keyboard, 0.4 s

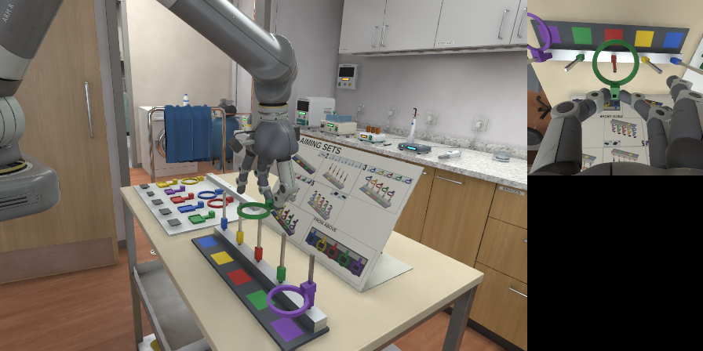R 33 248 652, 6 99 9, -54 -5 84, 9, tips 0 -18 174, 30 94 177, 0 14 176, -30 99 175. Base. Camera 431, 1 29 96, 100 -5 0

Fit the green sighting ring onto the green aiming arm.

> d27 r1 s64 x9
